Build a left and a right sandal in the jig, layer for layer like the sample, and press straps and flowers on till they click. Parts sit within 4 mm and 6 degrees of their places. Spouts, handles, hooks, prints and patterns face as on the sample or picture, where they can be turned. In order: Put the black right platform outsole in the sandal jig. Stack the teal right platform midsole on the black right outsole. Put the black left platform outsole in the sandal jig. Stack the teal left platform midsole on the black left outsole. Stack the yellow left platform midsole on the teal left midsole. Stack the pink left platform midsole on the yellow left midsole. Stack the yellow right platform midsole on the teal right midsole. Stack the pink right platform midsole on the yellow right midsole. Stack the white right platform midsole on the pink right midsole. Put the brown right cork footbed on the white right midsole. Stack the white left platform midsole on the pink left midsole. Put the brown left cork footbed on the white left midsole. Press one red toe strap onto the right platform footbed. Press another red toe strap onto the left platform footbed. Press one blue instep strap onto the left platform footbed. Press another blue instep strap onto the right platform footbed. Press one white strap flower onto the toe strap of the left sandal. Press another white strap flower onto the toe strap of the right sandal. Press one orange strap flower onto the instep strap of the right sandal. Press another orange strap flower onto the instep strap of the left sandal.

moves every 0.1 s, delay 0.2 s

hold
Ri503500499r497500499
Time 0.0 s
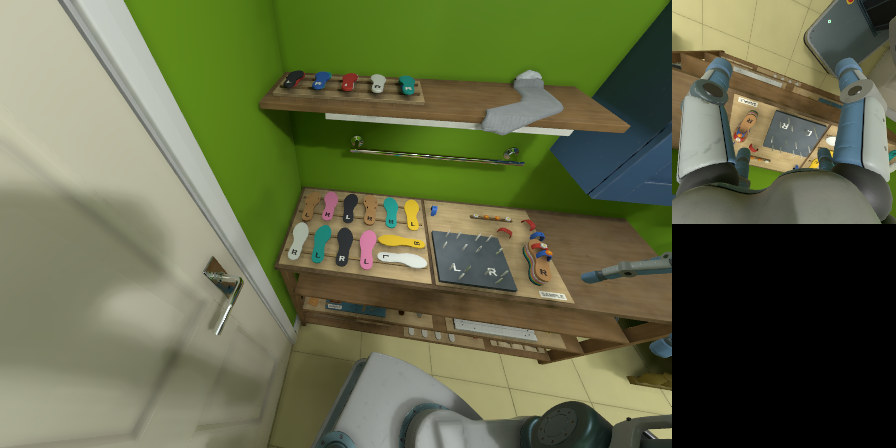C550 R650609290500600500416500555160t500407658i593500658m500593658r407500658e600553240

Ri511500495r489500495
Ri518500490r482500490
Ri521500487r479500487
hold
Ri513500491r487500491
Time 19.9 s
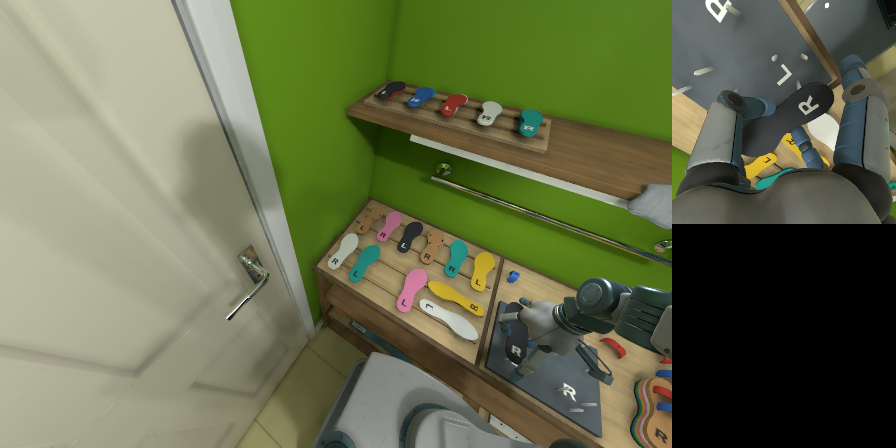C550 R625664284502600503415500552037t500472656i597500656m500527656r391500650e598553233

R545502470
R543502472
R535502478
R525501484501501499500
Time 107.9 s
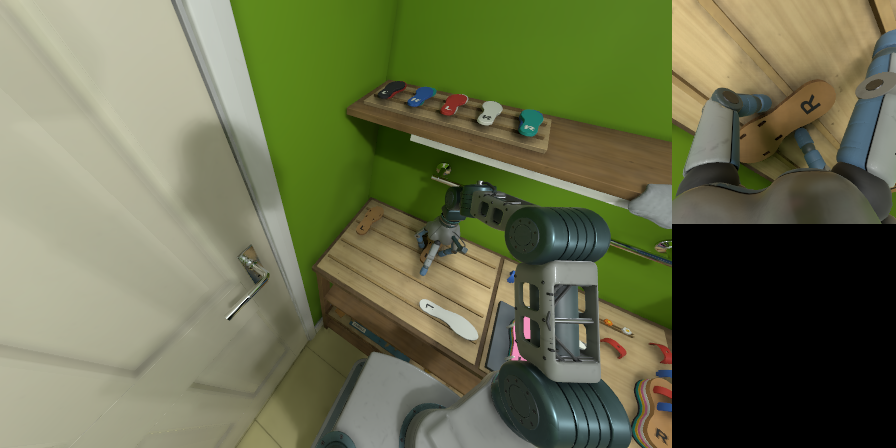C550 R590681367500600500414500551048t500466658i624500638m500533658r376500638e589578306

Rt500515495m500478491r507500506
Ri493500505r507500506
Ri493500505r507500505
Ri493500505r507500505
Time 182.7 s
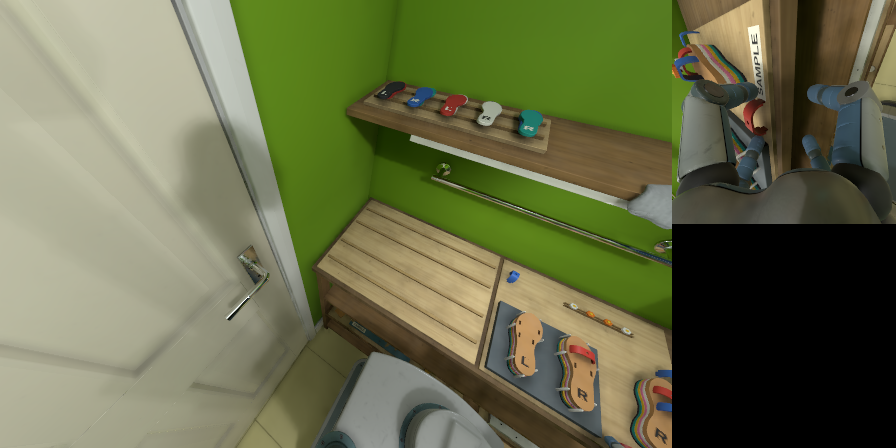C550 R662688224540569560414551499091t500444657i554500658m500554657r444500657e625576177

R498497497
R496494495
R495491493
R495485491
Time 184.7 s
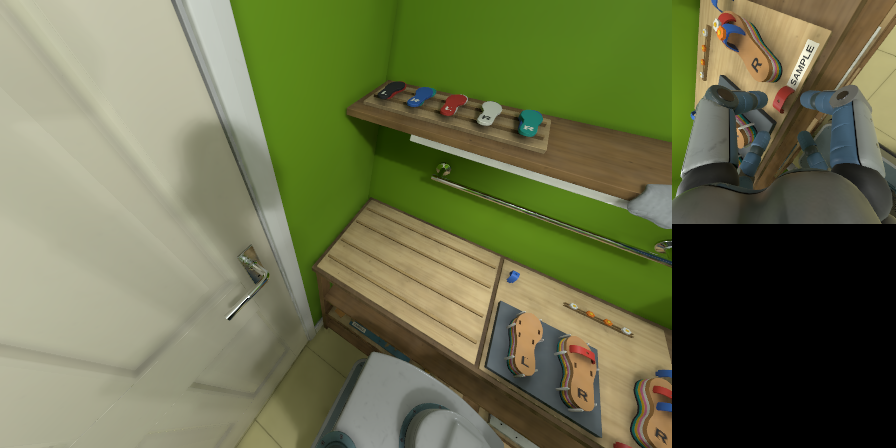C550 R661669223532581549437556447063t500459657i541500657m500541657r459500657e604556199

R505500507481470493500t500502500i498500500m500497500r502500500
R505499508482469494500i496500499r504500499
R504499507483468495500i500500501r500500501
R504500507483468496500t500502499i496500499m500497499r504500499e502500512
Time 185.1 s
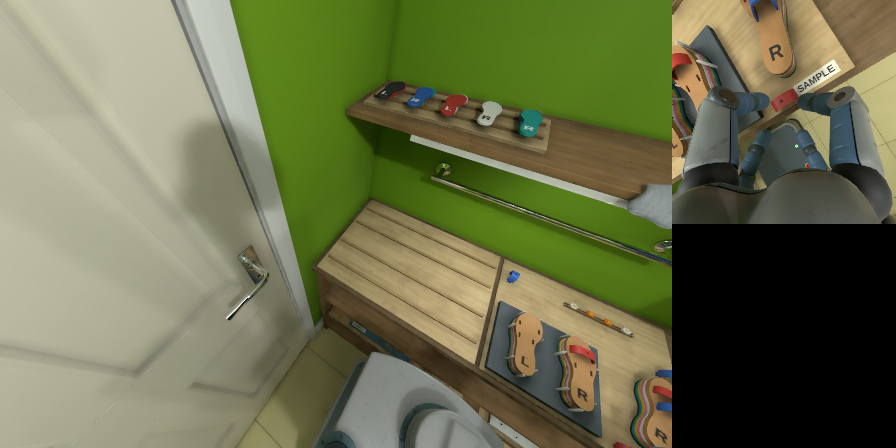C550 R662669225523590536476541412057t500462657i537500657m500538657r462500657e604554207

R505500507484467497500t500500501i501500500m500500501r499500500
R505500507485467498500r499500500
R504501508486466500500t500499501
R504501508486466501500
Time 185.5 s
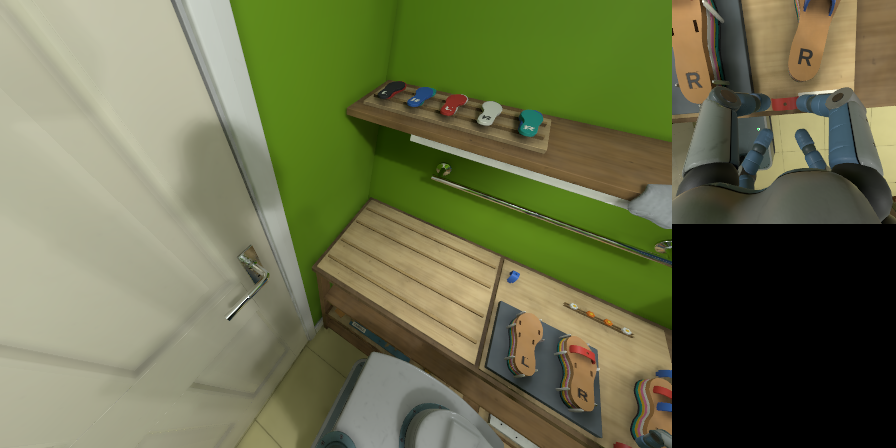C550 R664669228514596523524519405055t500463657i535500657m500536657r464500657e605554212

R505501507487466502500
R504502507488467503500
R503503506491473504500
R502503505494480504500
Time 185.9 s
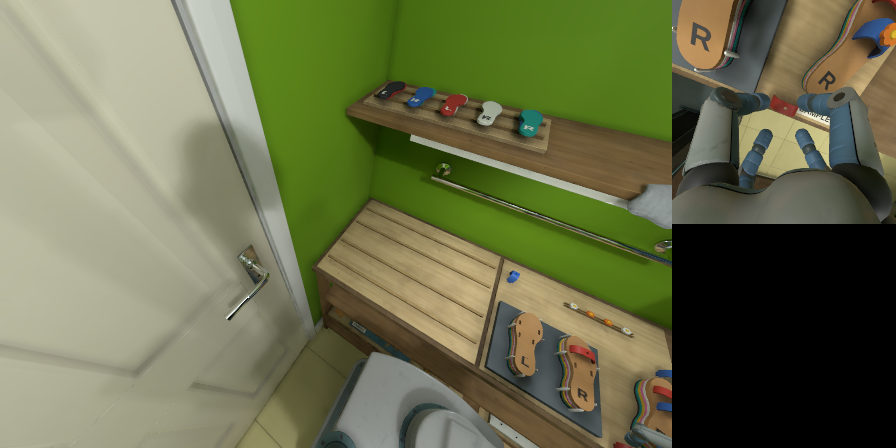C550 R666669231505600508568503426056t500462658i537500657m500537658r463500657e611556218

R502502502497489502500
hold
hold
hold
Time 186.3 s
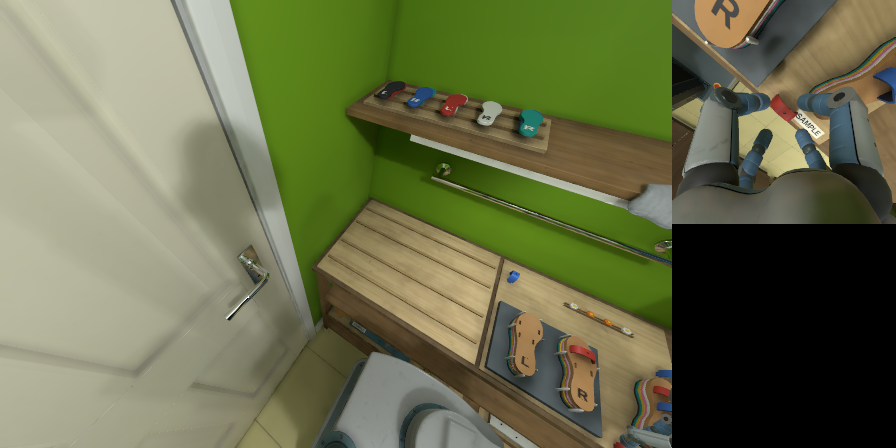C550 R666670232500600501584501446056t500462658i537500657m500537658r463500657e614557221

hold
R500507498499501500500
R500514497
R500518498499501499500
R500517499
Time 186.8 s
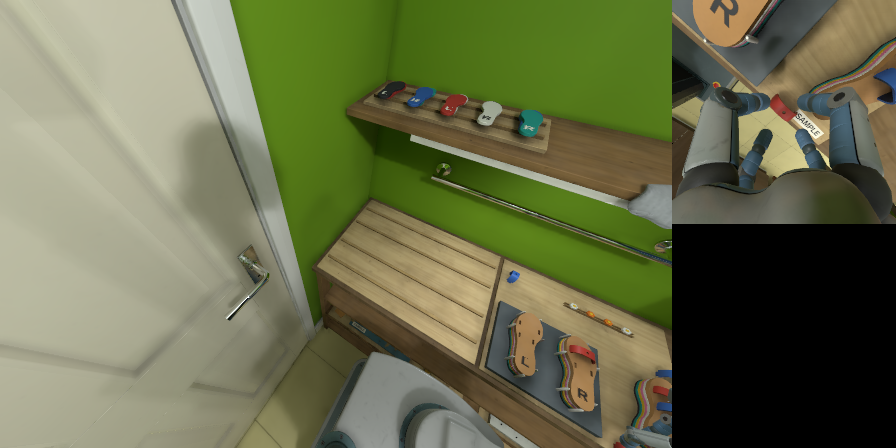C550 R666672231500600500583500445056t500462658i537500657m500537658r463500657e616558222

R500513500
R500508500
R500504500
R499501500
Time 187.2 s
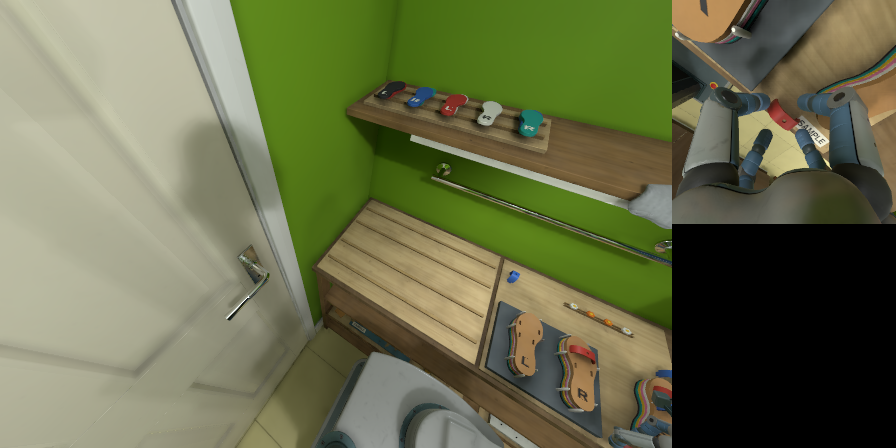C550 R666679231500600499583499444056t500462658i537500657m500537658r463500657e620560223

hold
Rt500507500i495500501m500493500r505500501
Rt500513500i489500501m500487500r511500501
Rt500513499i489500500m500487499r512500500
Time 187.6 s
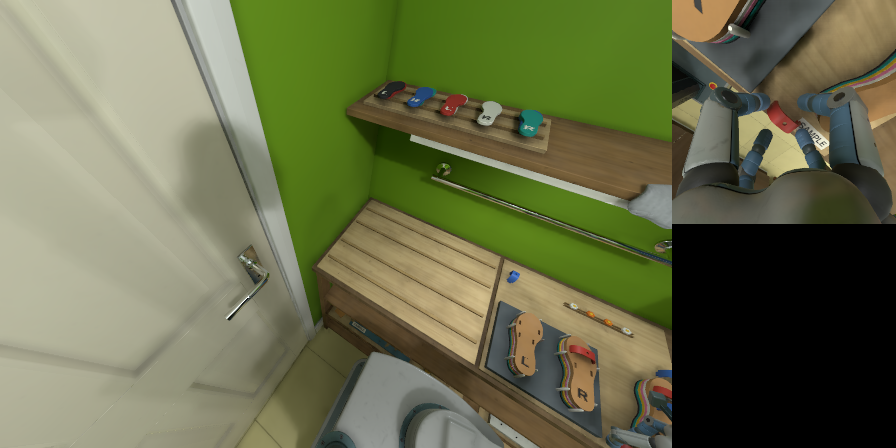C550 R666679231500600499583499444054t500463658i536500657m500536658r463500657e620560223

Rt500510500i487500500m500490500r513500500
Rt500500499i487500500m500499499r513500500
Ri488500500r513500500
Rt500508497i498500498m500490496r502500498
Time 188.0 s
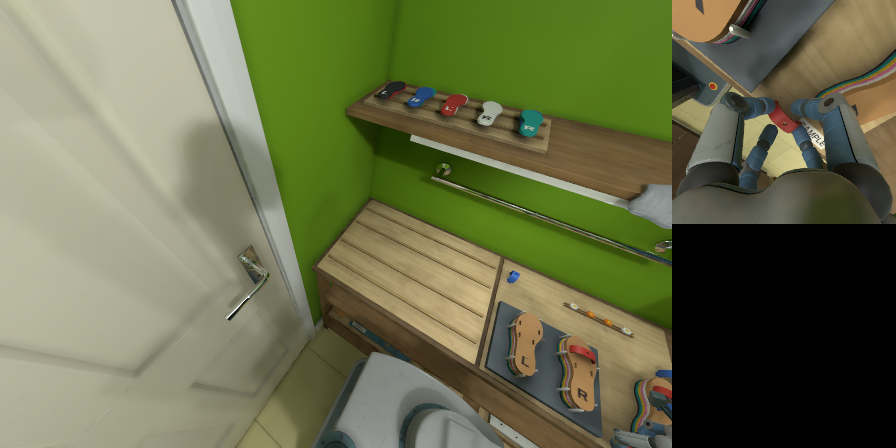C550 R666679231501600499583499444042t500470659i522500658m500531660r478500658e620559223

Rt500513497i496500496m500485495r504500496
Rt500516495i492500493m500479492r508500493
Ri490500494m500478492
hold
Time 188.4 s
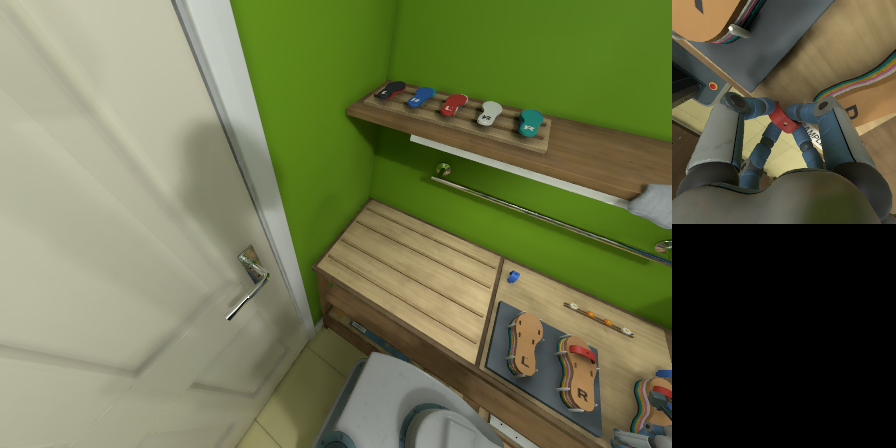C550 R666679231501600499583499444040t500472659i517500656m500531659r484500655e620560223

hold
Rm500478491
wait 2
R498489504
R496477510t500514494i492500496
R490470521
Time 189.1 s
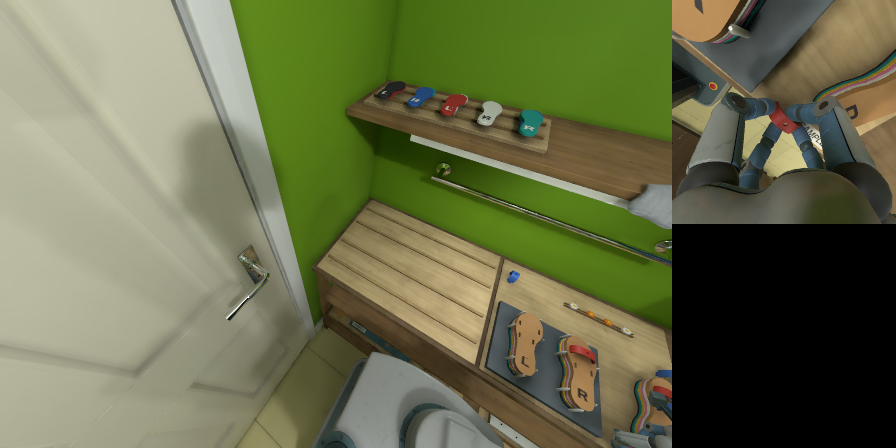C550 R666678232500600499583499444040t500472659i517500655m500531659r484500655e618559223

R486469531e474490506
R483473537499500501500e477492508
R482479539
R480489544
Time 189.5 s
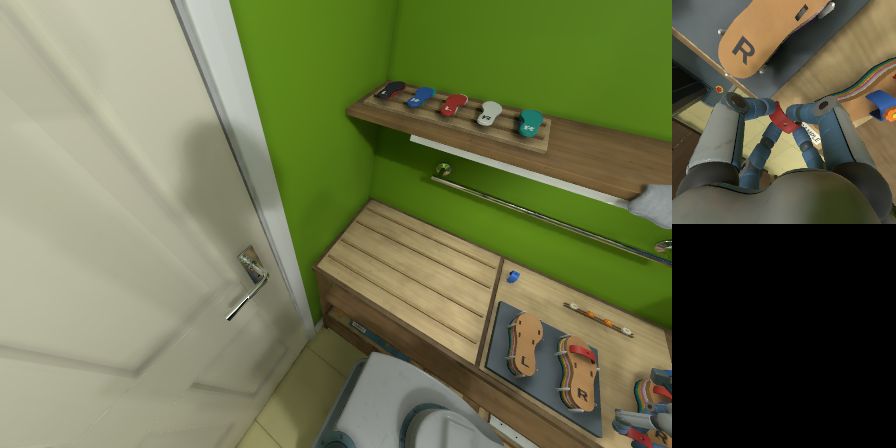C550 R661665243501600499583499444040t500472658i517500655m500531659r484500655e608555225

R479496547i493501496m501477491r508501495
R478499548499499500500
R478500548
R478500548i493501497m501477491r508501496
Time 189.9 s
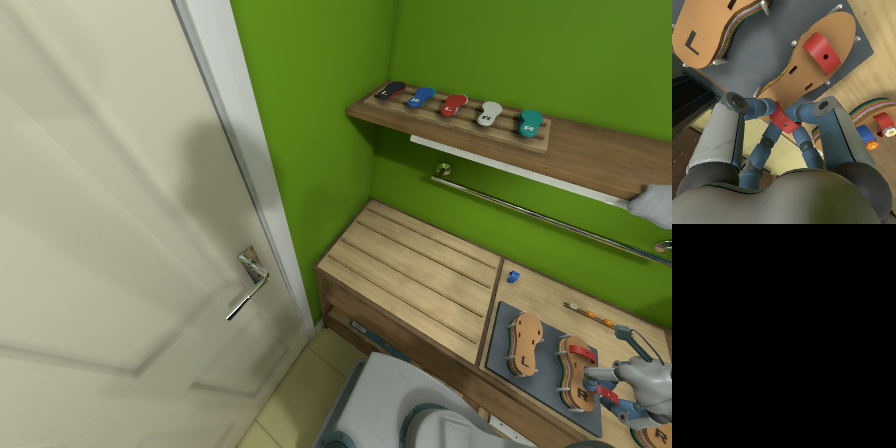C550 R651662263500600498583498445040t500472658i517500655m500531659r484500655e603553233

R478499547500500501500
R478499547i493501497m501477491r508501496
R480500546i493501497m501477491r508501496
R484500537500500500500i493501497m501477491r508501496
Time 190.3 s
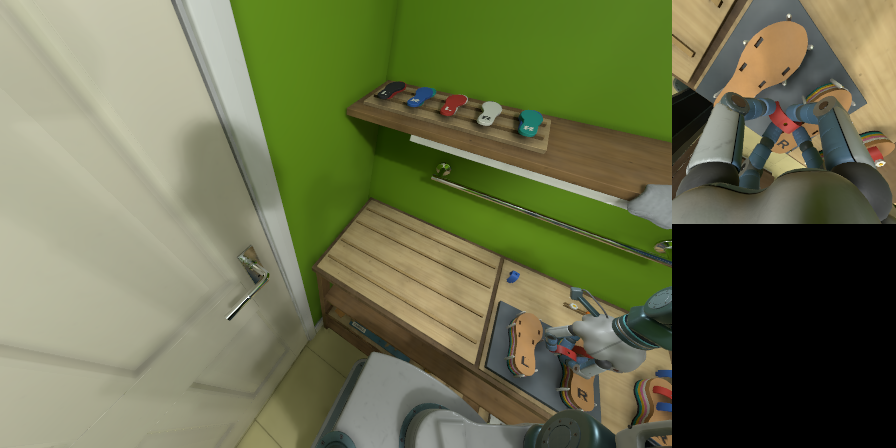C550 R642662283500600497583498445040t500472658i517500656m500531659r484500655e602553244

R488500526i493502497m501477491r508502496
R494499513500500500500i493502496m501477490r508502496
R498499505i493502496m501477490r508502496
Ri493502496m502477490r508502496
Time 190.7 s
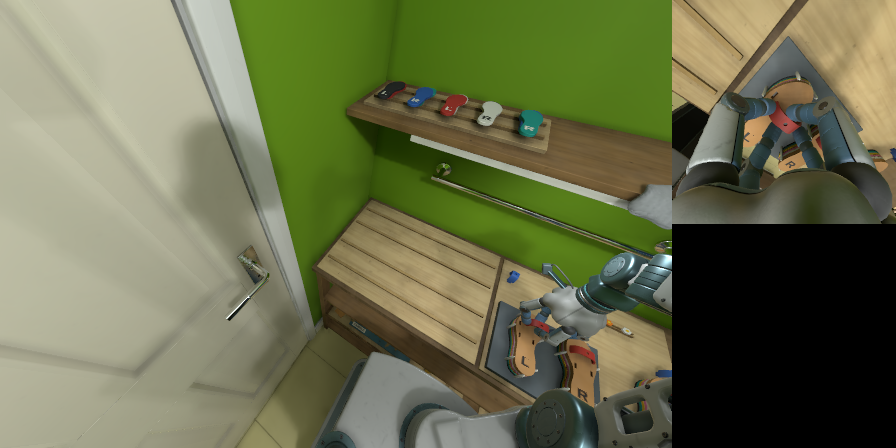C550 R636662295500600496583498445040t500472658i517500656m500531659r484500655e602554251

Ri494502497m502477491r508502496
Ri494502497m502477491r508502496
Ri494502497m502477491r508502496
Ri494502497m502477490r508502496
Ri494502497m502477490r508502496
R500501500i494502497m502477490r507502496
R500505500500500499500i494502497m502477490r507502496
R500509500i494502497m502477490r507502496
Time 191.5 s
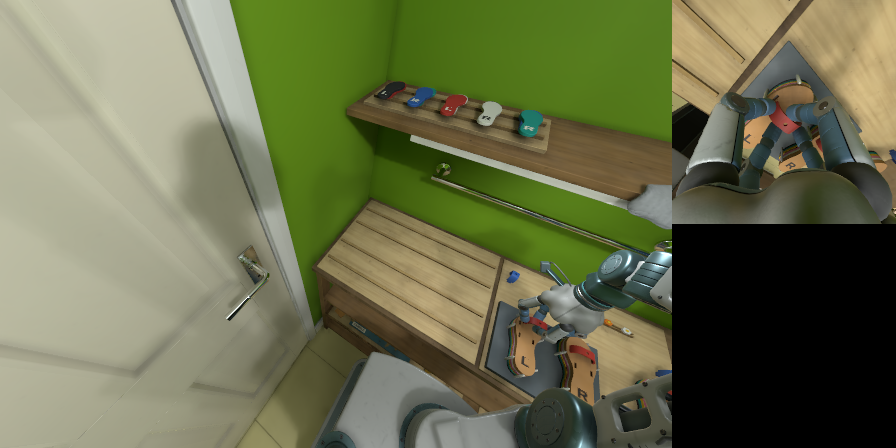C550 R636662295500600496583498445040t500472658i517500656m500531659r484500655e602554251

R500508501500500499500i494502497m502477490r507502496
R501506501i494502497m502477490r507502496
R500505500i494502497m502476490r507502496
R500506500i494502497m502476490r507502496
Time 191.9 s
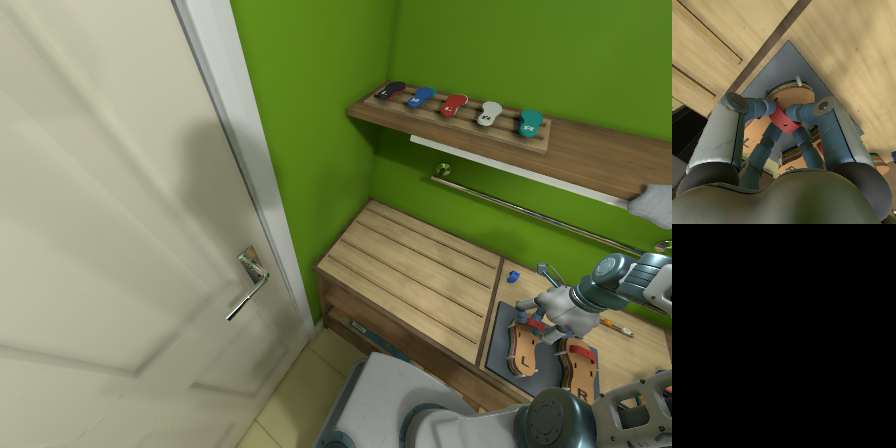C550 R636665295501600496583497445040t500472658i517500656m500531659r484500655e603554253

R500505500i494502497m502476490r507502496
R500503500i494502497m502476490r507502496
Ri494502497m502476490r507502496
Ri494502497m502476490r507502496
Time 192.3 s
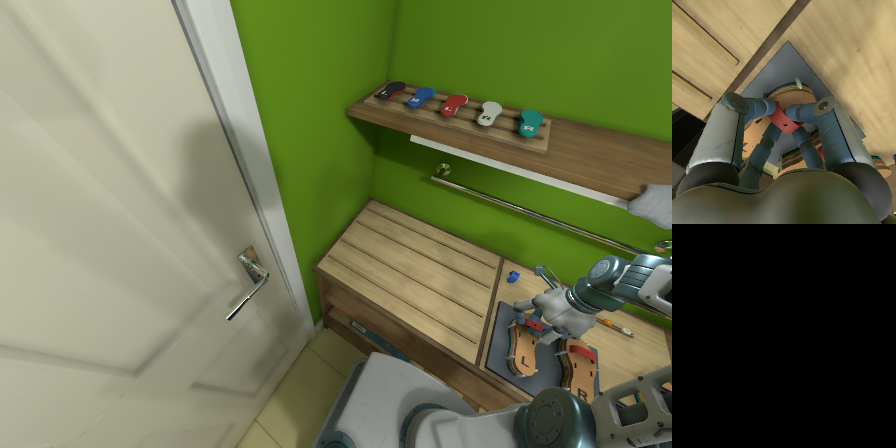C550 R637667295501600496583497445040t500472658i517500656m500531659r484500655e603555254

Ri494502497m502476490r507502496
Ri494502497m502476490r507502496
Ri494502497m502476490r507503496
Ri494502497m502476490r507503496
Rt500511496i495502498m502482493r505502498
Rt500504499i498501499m501494498r502501499
Rt500499500i501500500m500501500r499500500
Rt500497500i503500500m500503500r497500500
Rt500495500i505500500m500505500r495500500
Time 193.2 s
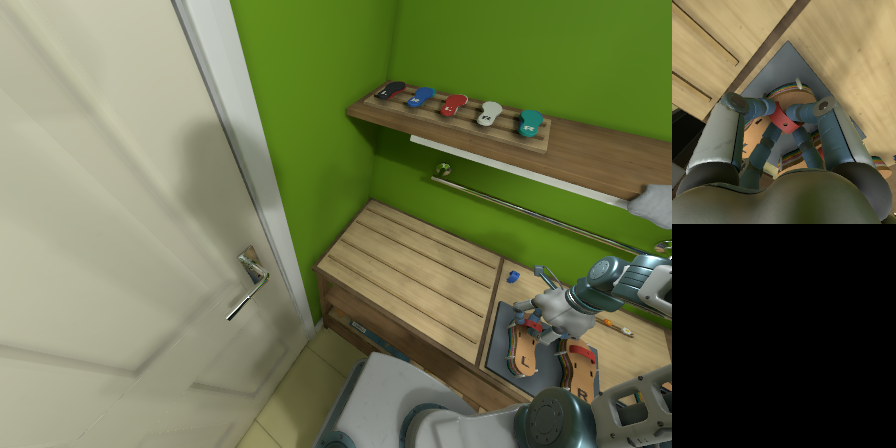C550 R637667295501600497583497445041t500472658i517500656m500532659r483500655e603555254

Rt500491499i516500501m500508499r485500501
Rt500494499i514500501m500505499r486500502
Rt500498499i511500501m500499499r488500502
R500499500
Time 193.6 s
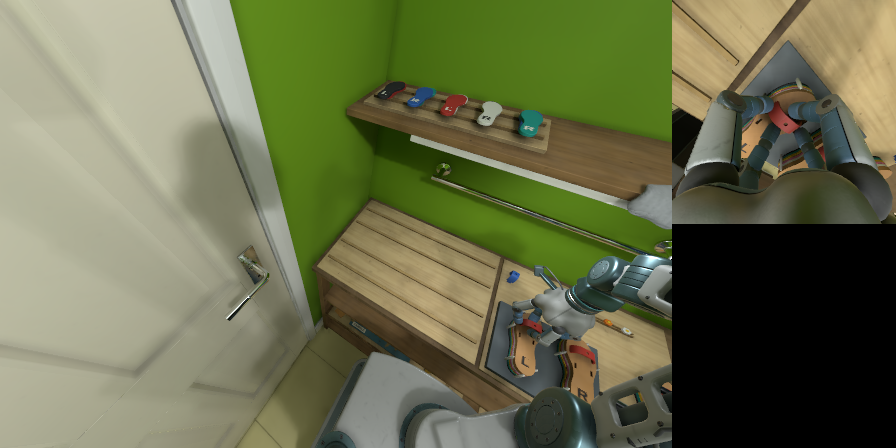C550 R637667295501600496583497445054t500465658i527500657m500538659r474500656e603555254

R500495500t500502500
R500490500t500505500i496500500m500494499r504500500
R500488500501500500500t500505500m500494499e498499489
R501489500502500501500t500505500m500494500
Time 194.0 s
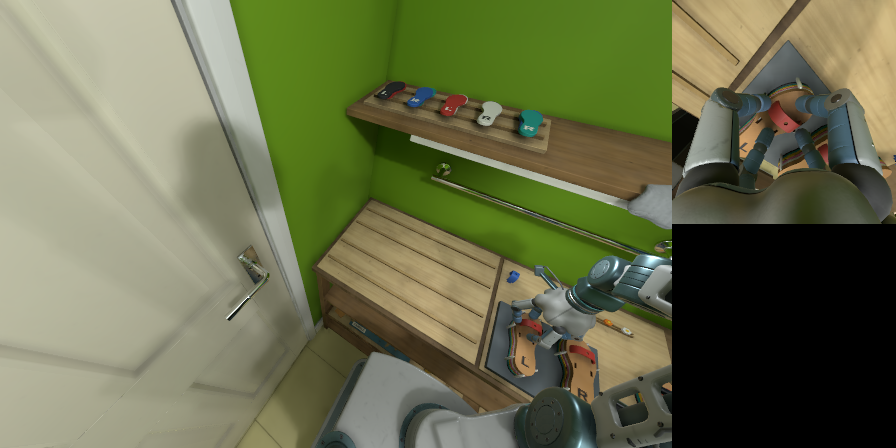C550 R636666295501600496583497445052t500465657i534500657m500536658r466500657e602554253

R502492499503500501500t500505500i496500500m500495500r504500500
R501495499t500505500i496500500m500496500r504500500
R500497500t500505500i496500500m500495500r504500500
R500499500t500505500i496500500m500495500r504500500
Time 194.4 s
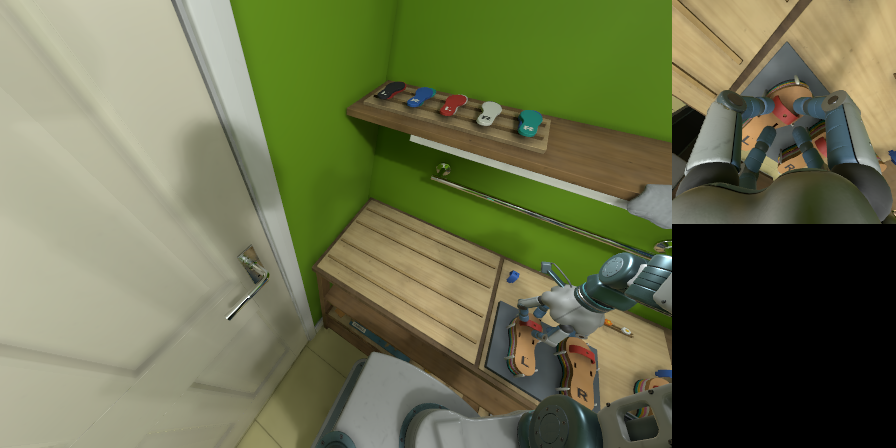C550 R637662295500600499583499445039t500471657i529500657m500529657r472500657e602554249

Rt500505500i496500500m500495500r504500500
Rt500505500i496500500m500495500r504500500
Rt500505500i496500500m500495500r504500500
Rt500505500i496500500m500495500r504500500
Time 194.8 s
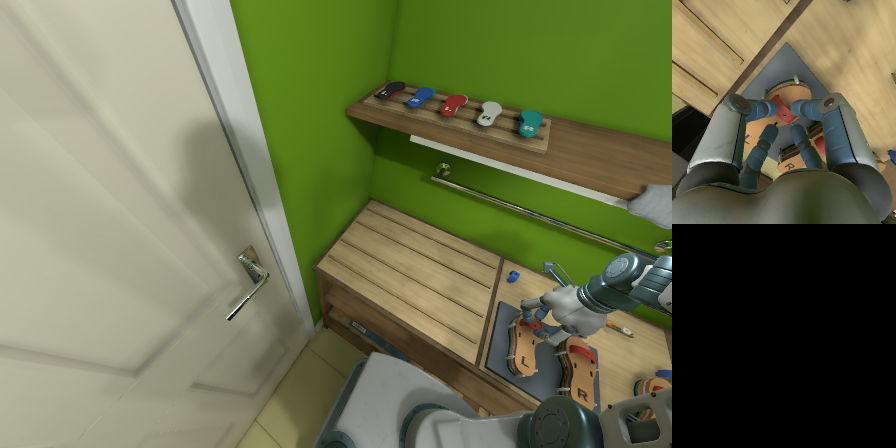C550 R637661295500600499583499445028t500477658i524500657m500524657r476500657e602554249

Rt500505500i496500500m500495500r504500500
Rt500505500i496500500m500495500r504500500
Rt500505500i496500500m500495500r504500500
Rt500505500i496500500m500495500r504500500
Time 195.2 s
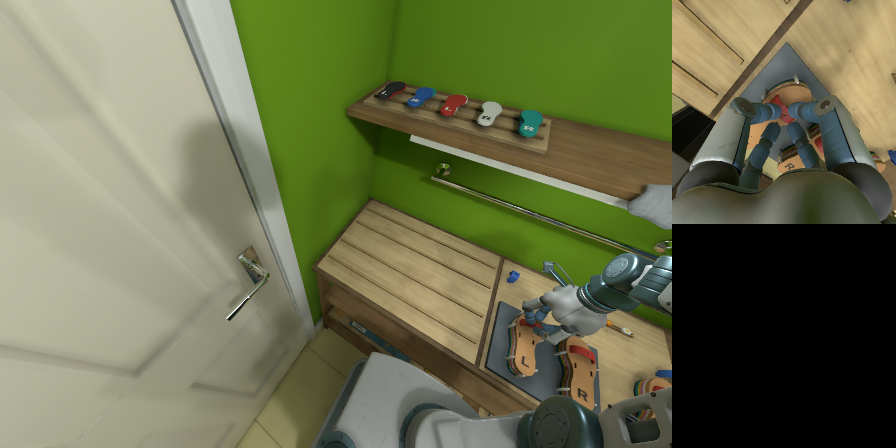C550 R637661295500600499583499445016t500484658i520500657m500518657r481500657e602554249

Rt500505500i496500500m500495500r504500500
Rt500505500i495500500m500495500r504500500
Rt500505500i495500500m500495500r504500500
Rt500504500i495500500m500495500r505500500
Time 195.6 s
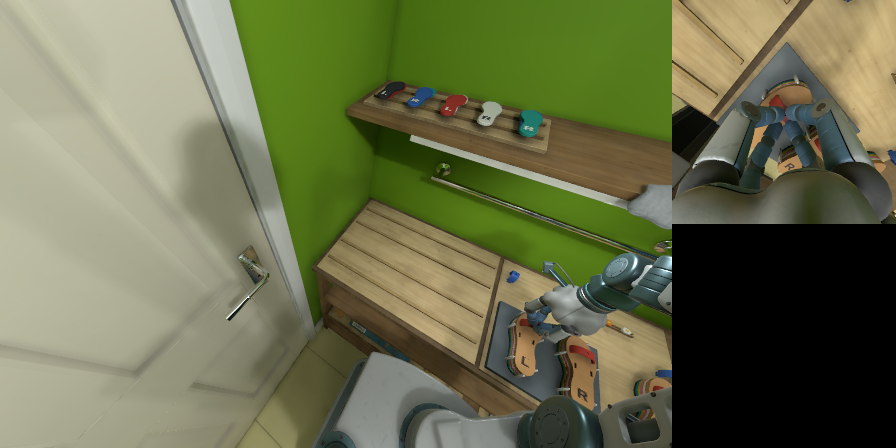C550 R637661295500600499583499445004t500489658i515500657m500513658r485500657e602554249

R500502500t500504499i494500500m500494500r505500500
R500504500i493500499m500495499r506500499
R500506500i492500499r508500499
R500507500t500506497i493500496m500493496r507500496
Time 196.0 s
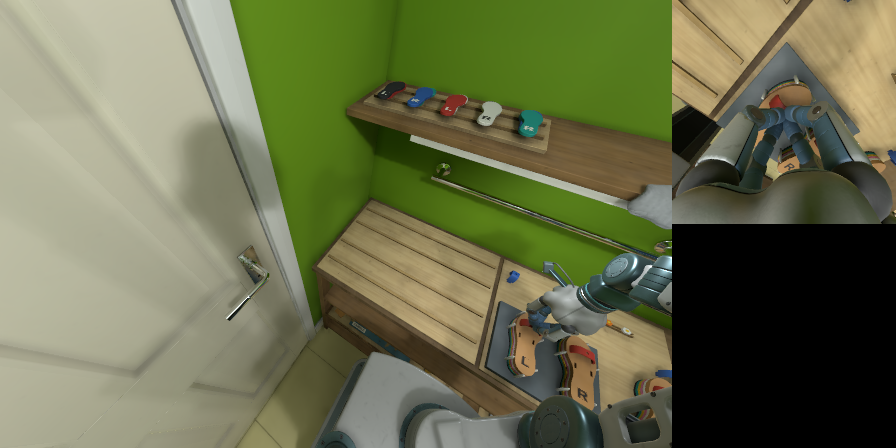C550 R637662295500600500583499445000t500491659i513500659m500510659r487500659e602554249

R500509499t500509495i487500493m500487493r512500493
R500511499t500512493i482500489m500482490r517500490
R500512499t500513493i481500489m500481489r519500489
R499513499
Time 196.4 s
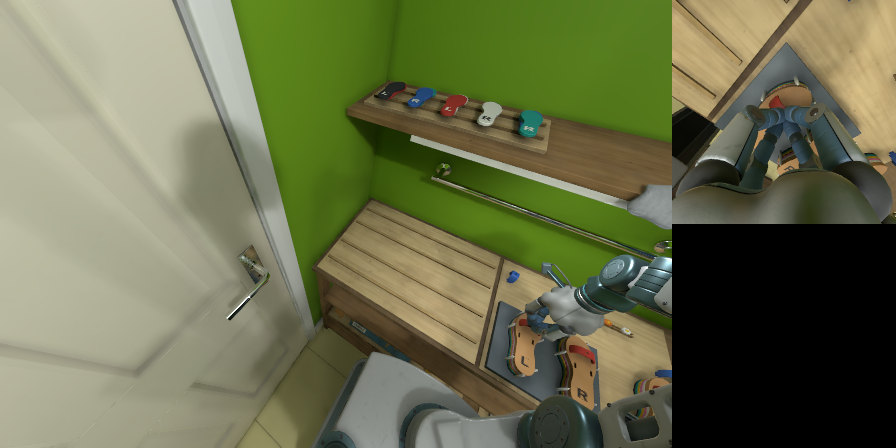C550 R637663296501600500583499445000t500492658i512500659m500509658r488500659e603554250

R499513499500500501500
hold
hold
R499507499t500511494i483500490m500484491r517500491
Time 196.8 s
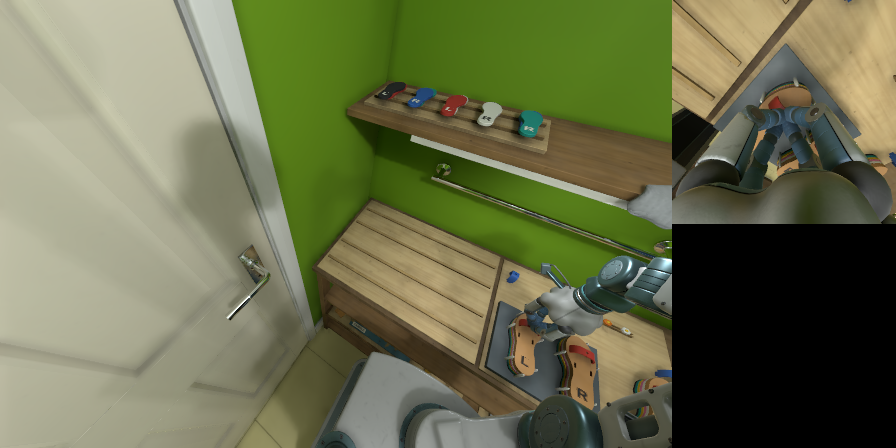C550 R638663296501600501583500445000t500493658i512500659m500508658r488500658e603554250

R499501499t500500497i494500494m500495495r506500494
R499496499t500485499i510500498m500513499r490500498
R500490500500499500500t500478500i519500499m500523500r481500499
R503485507501497499500t500479501i518500500
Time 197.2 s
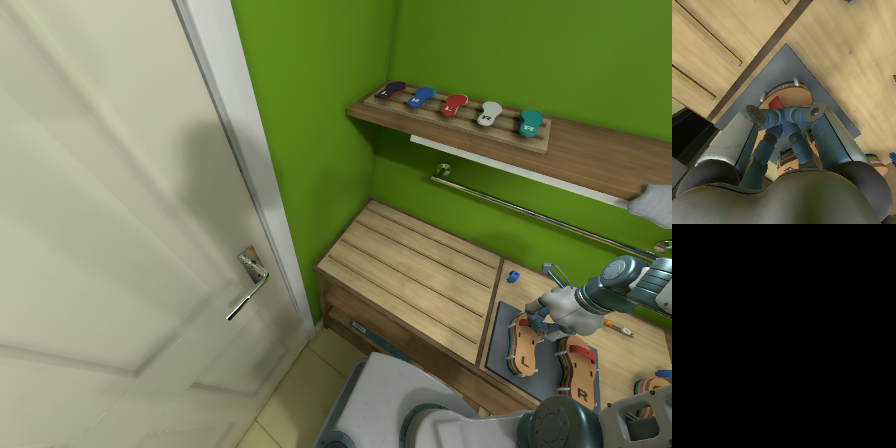C550 R637663295500600500583500445000t500491657i513500658m500509657r487500658e602554249

R505487515502493499500
R509496526503488498500
R513504535503484497500
R514509539504482496500r499500500
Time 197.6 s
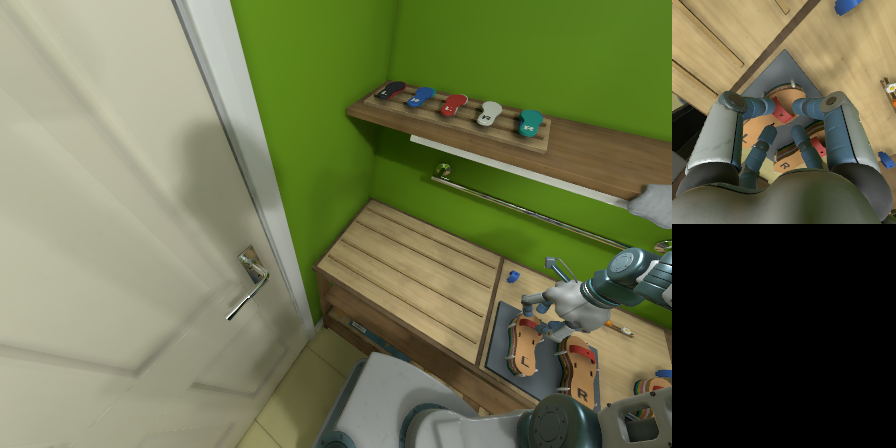C550 R638658300501600502587500451042t500469657i530500657m500530658r470500657e602554251

R514510540504482495500
R513510539504482495500
R513511540504482495500
R514511540504482494500
